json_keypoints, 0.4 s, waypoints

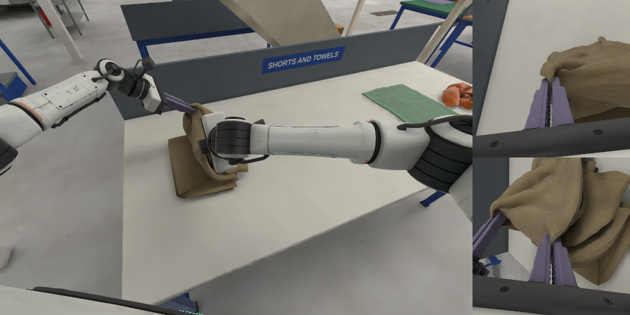R 534 156 955, 59 41 -70, -61 -34 -71, 4. L 698 262 956, 48 -57 -67, -82 -56 -11, 5. Base. Head 9 49. Camera 147 12 1360, 65 10 -75, 15 -99 0
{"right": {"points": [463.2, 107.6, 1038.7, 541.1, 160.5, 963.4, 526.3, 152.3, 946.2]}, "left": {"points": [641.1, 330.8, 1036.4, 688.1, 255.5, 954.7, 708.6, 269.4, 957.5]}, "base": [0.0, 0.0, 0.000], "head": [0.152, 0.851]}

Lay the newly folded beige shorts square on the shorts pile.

{"right": {"points": [429.1, 161.6, 987.3, 500.4, 217.1, 907.7, 487.7, 210.0, 893.9]}, "left": {"points": [615.7, 383.9, 993.3, 660.0, 317.3, 903.3, 676.4, 328.4, 905.3]}}
